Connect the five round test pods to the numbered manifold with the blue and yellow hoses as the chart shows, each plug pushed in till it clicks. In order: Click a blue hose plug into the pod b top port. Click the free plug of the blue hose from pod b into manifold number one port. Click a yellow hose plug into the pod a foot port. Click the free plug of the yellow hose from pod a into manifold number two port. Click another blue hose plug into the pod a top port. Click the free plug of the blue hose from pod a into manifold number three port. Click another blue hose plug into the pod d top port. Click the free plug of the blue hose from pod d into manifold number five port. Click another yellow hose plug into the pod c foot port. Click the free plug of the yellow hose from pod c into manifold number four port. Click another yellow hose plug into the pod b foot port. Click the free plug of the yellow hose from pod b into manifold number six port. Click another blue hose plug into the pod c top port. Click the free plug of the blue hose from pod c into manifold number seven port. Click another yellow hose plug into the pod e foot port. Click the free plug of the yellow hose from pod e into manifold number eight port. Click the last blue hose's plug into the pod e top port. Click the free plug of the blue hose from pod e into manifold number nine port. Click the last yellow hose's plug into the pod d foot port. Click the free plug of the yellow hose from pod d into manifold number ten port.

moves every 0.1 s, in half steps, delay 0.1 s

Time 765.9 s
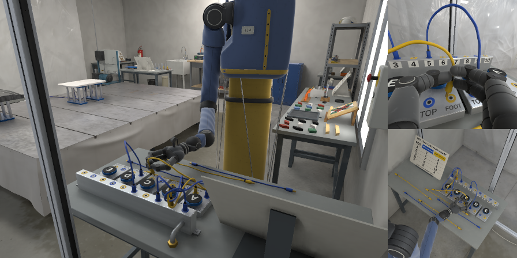C520 R455626489430511430429501571000t500488659i515504657m485512660e527606658

hold
hold
hold
hold
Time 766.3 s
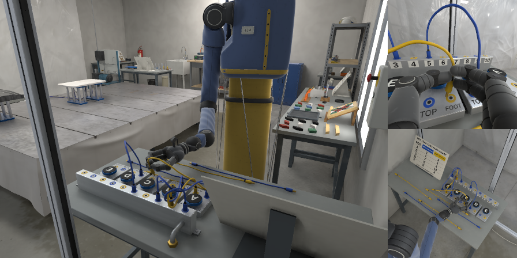C520 R455626489430511430429501571000t500488659i515504657m485512660e527606658

hold
hold
hold
hold
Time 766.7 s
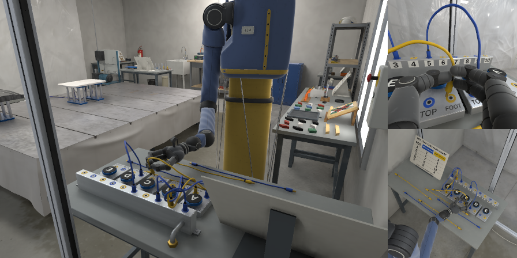C520 R455626489430511430429501571000t500488659i515504657m485512660e527606658

hold
hold
hold
hold
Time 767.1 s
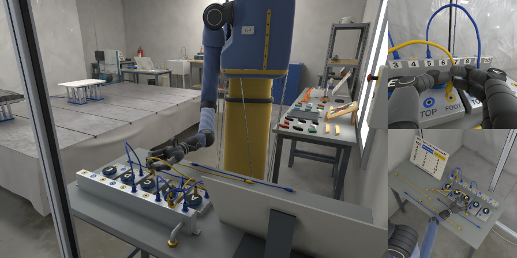C520 R455626489430511430429501571000t500488659i515504657m485512660e527606658

hold
R501498502504500507500
R499500503511498513500
R499502503514498516500e473500501
R499502503511498515500
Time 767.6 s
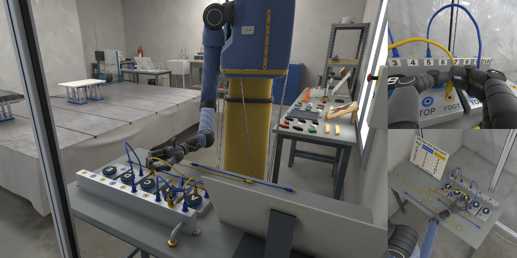C520 R455627489430510430429493570000t500488659i515504657m485512660e524606658

R498504501508498510500
R497504499
R497504497
R499504496
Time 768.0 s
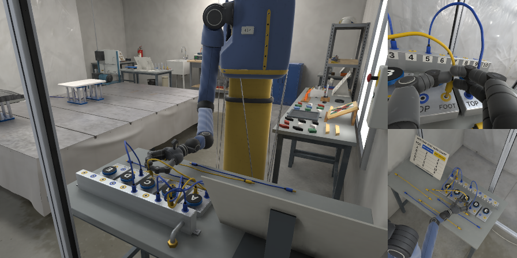C520 R454628489430509429429485569000t500488659i515504657m485512660e522606658

R497504497
R497506499
R501506502
R503506503
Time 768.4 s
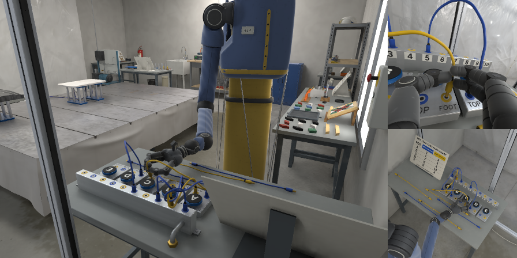C520 R453630488430509429429485569000t500488659i515504657m485512660e522606657

hold
hold
R516502509
R525504517
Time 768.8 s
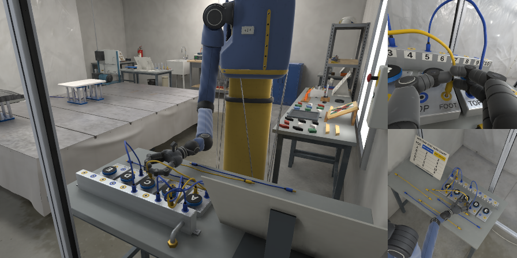C520 R453630488430509429429485569000t500488659i515504657m485512660e523606657

R522508514
R508512506t500509495i500499501m500490496
R505514503
R506514506
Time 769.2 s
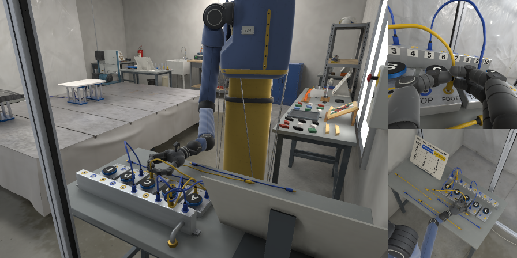C520 R455632490430508429429485569000t500488660i515504656m485513661e524606658

R506516506
R503520503t500509494i500498500m500489495
hold
hold
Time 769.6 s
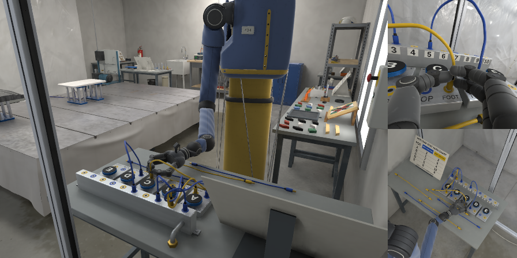C520 R456633490430508429429486569000t500489660i515504657m485513662e524606658

R503500503
R503492503
R503488503
hold
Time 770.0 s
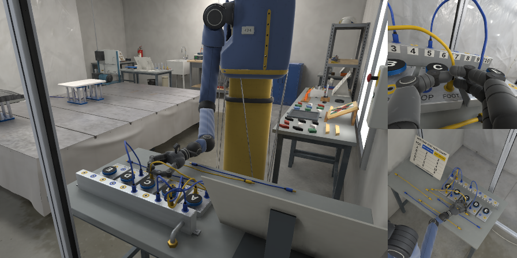C520 R456633490430509429429485569000t500488660i515503657m485512662e525606658

R503492503
R503494503t500510493i500498500m500489494
R503496503
hold
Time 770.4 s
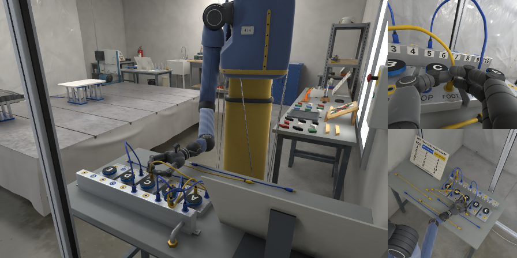C520 R456633490430509429429485569000t500488660i515503657m485512662e525606658

hold
R503500501
R503504501
R505508503
R505510503
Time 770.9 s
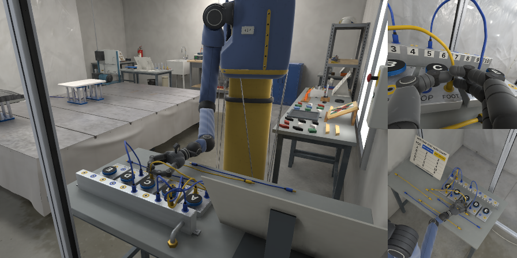C520 R456633490430508429429485569000t500488660i515503657m485512662e525606658

R503510503
hold
R503504503
R503498503e494500502
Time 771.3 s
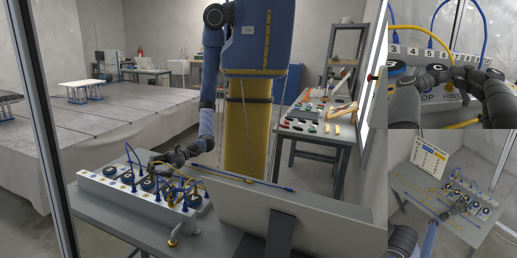C520 R456633490430508429429485569000t500488660i515502657m485512662e525606658

R503496503e494498502
Re496498501
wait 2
Rt500509493i500501500m500490494
R503498503t500500496i500508502m500498497
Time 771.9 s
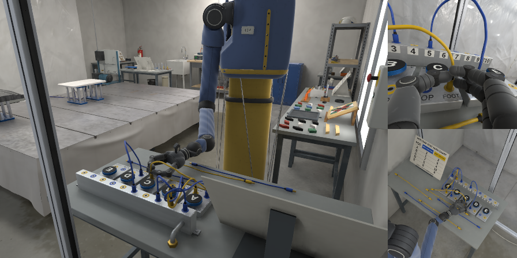C520 R456633490430509429429485569000t500488660i515502657m485512662e524606658

Rt500491499i500517503m500507498
Rt500488499i500519504m500510499
Rt500488500i500518504m500511499
Rt500494500i500511502m500506500
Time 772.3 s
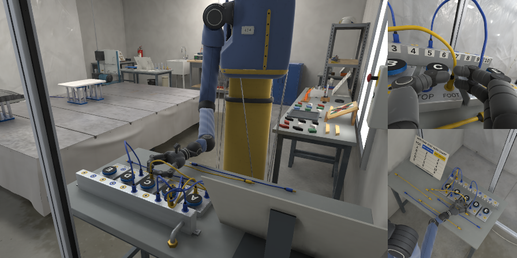C520 R456633490430509429429485569016t500479659i515518659m485519660e524606658

Ri500503500
hold
hold
R503496503i500499500
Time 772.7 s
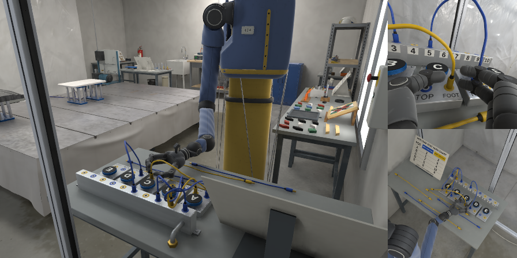C520 R456633490430509430429485569025t500475659i515524660m485523660e524606658

R506496504
R506498504
R512494511
R522490520
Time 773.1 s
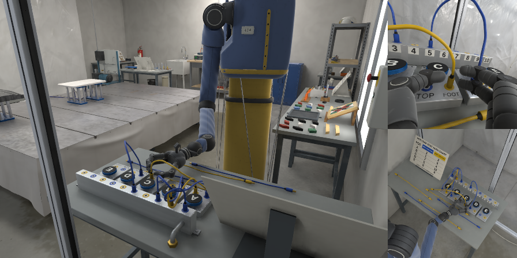C520 R457633491430509429429485569025t500475659i515523660m485523660e525606659

R536480532501500497500
R553470543503496490500
R558460541506492479500e509490564
R557454531507488472500
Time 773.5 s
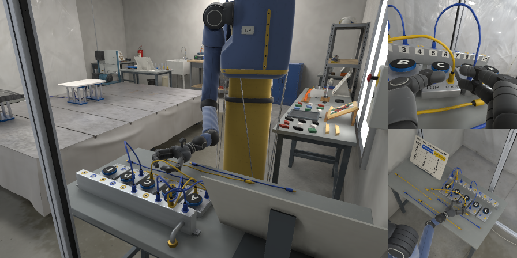C520 R466628499433516428426489567025t500475659i515523660m485523660e529605670

R553450512508484468500
R553452495509484465500
R555458481509486463500
R559464469509486463500e489504480
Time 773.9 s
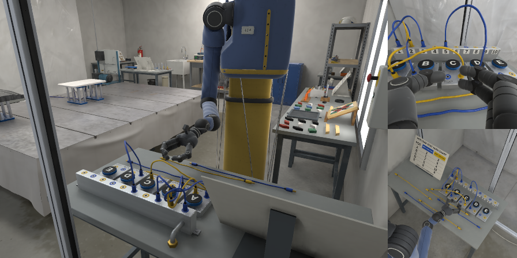C520 R478620499447536423419504558025t500475659i515523660m485523660e529604675

R563470462511488463500e488506466
R562476458513490464500e496510451
R562480453515492463500e507512434
R563484449517494463500e517514420
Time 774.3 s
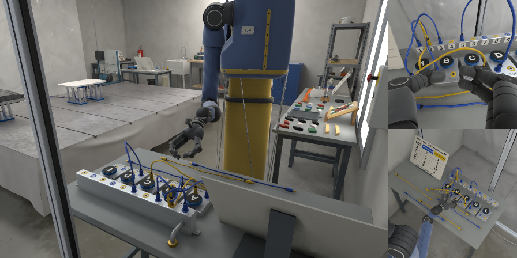C520 R491616491463554424418520554025t500475659i515523660m485523660e530606665

R564484447519498462500e529512404
R567484448522504465500e528510389
R565482450523508469500e499504378
R564482453524510471500e441498370
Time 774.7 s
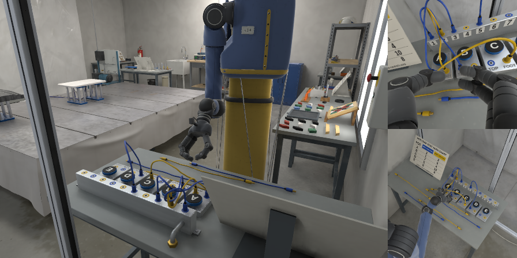C520 R504613480477571433426532559025t500475659i515523660m485523660e534607644

R557482457523512475500e380488365
R547484465519512481500e346472369
R537486473516512486500e333454375
R532488476517512488500e339442381
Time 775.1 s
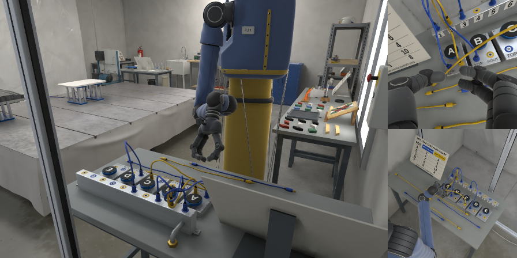C520 R515611473483581445436534569025t500475659i515523660m485523660e506603619

R535486473517514488500e356432382
R539488472520518489500e394432388
R542490469521522488500e445444400
R548496467521526488500e491460406
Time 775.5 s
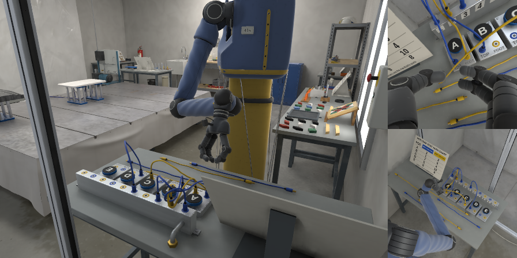C520 R522611468481588457449528581025t500475659i515523660m485523660e480587595

R554508465520530489500e517468408
R549518469519534494500e525470413
R540526474518536496500e533472423
R530534481514538497500e533478436
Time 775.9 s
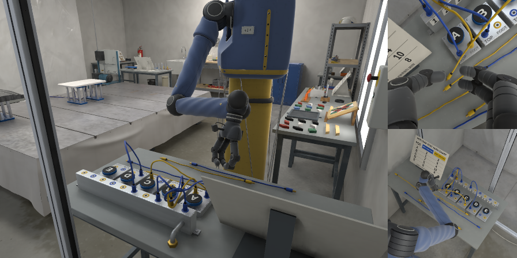C520 R531615462477594475471518594025t500475659i515523660m485523660e482579577

R523538486510538499500e534482446
R518540490509538501500
R514538491508538504500
R511540494506538504500
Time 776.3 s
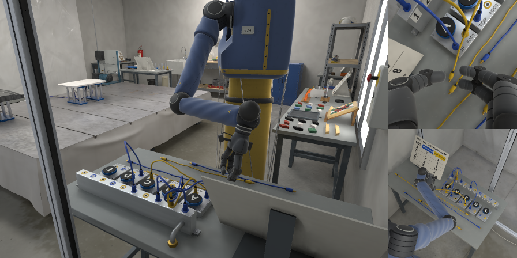C520 R534624459471595488498512599025t500475659i515523660m485523660e487575566

R508544497504536505500
R506538500503522503500
R504526501
R501512502
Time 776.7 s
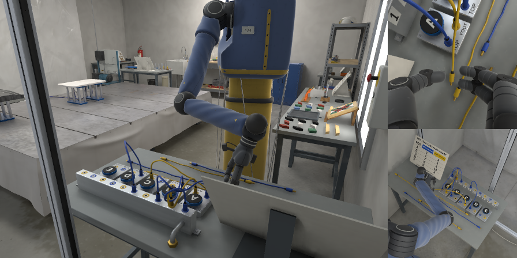C520 R535632459467594496515510598025t500475659i515523660m485523660e493574562

hold
hold
R502510499500500494500
R503524497502498489500
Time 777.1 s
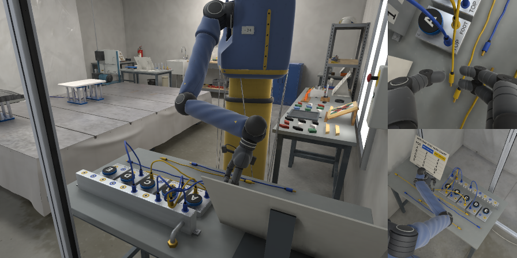C520 R535634459469595496515509598025t500475659i515523660m485523660e494576564

R504534499504496486500
R502534499502496489500
R498536501500498494500
R496536501
